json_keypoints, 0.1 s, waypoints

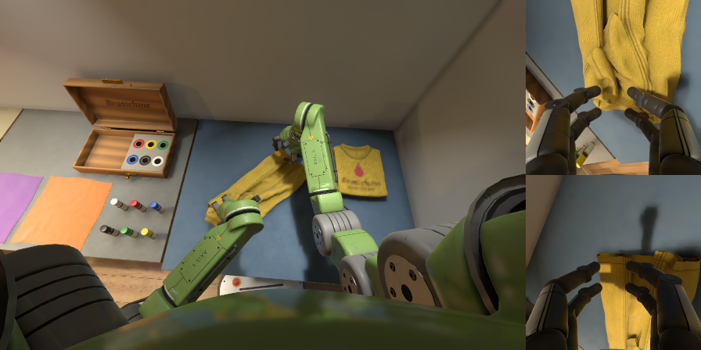R 553 -136 57, 22 16 -96, -79 -55 -27, 36, tips 18 -26 147, 18 26 147, -18 26 147, -18 -26 147. L 326 88 62, 35 26 -90, -77 -47 -44, 36, tips 18 27 147, 18 -26 147, -18 -26 146, -18 26 147. Base. Head -6 63. Camera 95 -6 779, 45 -5 -89, -10 -100 0
{"right": {"points": [527.0, -154.8, 172.3, 575.2, -120.7, 64.1, 531.2, -151.4, 49.2], "thumb": [18.2, -25.8, 146.6], "index": [18.4, 25.9, 146.8], "middle": [-18.4, 25.7, 146.7], "ring": [-18.4, -25.7, 146.7]}, "left": {"points": [284.0, 56.8, 169.7, 304.7, 75.2, 49.6, 348.0, 101.6, 74.4], "thumb": [18.1, 26.8, 146.6], "index": [18.4, -25.7, 146.8], "middle": [-18.4, -25.7, 146.4], "ring": [-18.4, 25.7, 146.6]}, "base": [0.0, 0.0, 0.000], "head": [-0.100, 1.099]}

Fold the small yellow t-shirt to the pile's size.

{"right": {"points": [525.6, -156.1, 181.7, 571.4, -123.4, 72.1, 526.4, -154.2, 58.5], "thumb": [18.2, -25.9, 146.6], "index": [18.4, 26.4, 146.7], "middle": [-18.4, 25.8, 146.6], "ring": [-18.4, -25.8, 146.6]}, "left": {"points": [279.2, 52.5, 177.0, 301.6, 73.4, 57.5, 345.0, 99.8, 84.0], "thumb": [18.3, 26.1, 146.6], "index": [18.4, -25.8, 146.8], "middle": [-18.4, -25.9, 146.4], "ring": [-18.4, 25.9, 146.6]}, "base": [-0.3, -0.1, 0.000]}
